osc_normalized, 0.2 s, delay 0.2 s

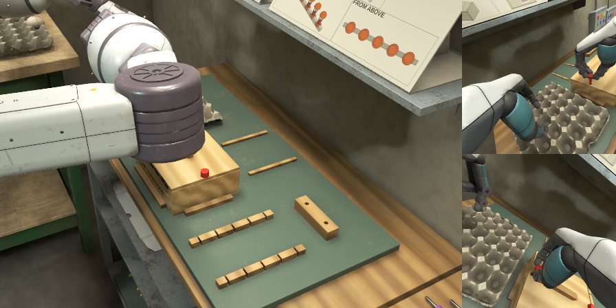R 747 70 150, 2 0 -100, 100 -9 2, 8, tips 20 44 153, 30 74 154, 5 70 154. L 782 294 174, -4 -22 -98, -89 46 -7, 24, tips 21 -27 153, 22 -89 155, 8 -55 92. Base. Camera 258 -919 801, 47 66 -58, 83 -56 2

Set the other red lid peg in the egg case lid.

[0.002, -0.002, -0.031, 0.000, 0.000, 0.000, 1.00, 0.000, 0.000, 0.000, 0.000, 0.000, 0.000, 0.000, 0.000, 0.000, 0.000, 0.000, 0.000, 0.000, 0.000, 0.000, 0.59, 0.000, 0.000, 0.000, 0.000, 0.000, 0.000, 0.000, 0.000, 0.000, 0.000, 0.000, 0.000]
